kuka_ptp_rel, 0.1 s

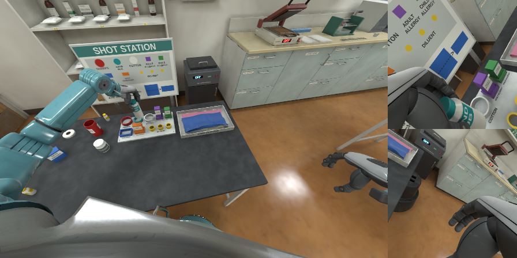R joints 12 111 -35 139 40 -37 75, 357 -377 203, 0 0 -100, 100 -1 0, 62, tips 15 8 124, 21 86 125, 4 85 125. L joints 38 54 -23 92 49 -69 18, 550 418 173, 0 0 -100, -100 -4 0, 35, tips 16 -20 124, 21 -70 125, 4 -71 125. Torso joints 358. Base. Camera 125 17 608, 61 14 -78, 22 -98 0

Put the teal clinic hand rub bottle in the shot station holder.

R: GRIP(62.7)
L: PTP_REL {A1 1.41, A2 -0.77, A3 -0.22, A4 -3.95, A5 0.74, A6 1.14, A7 -3.01}
L: GRIP(20.6)
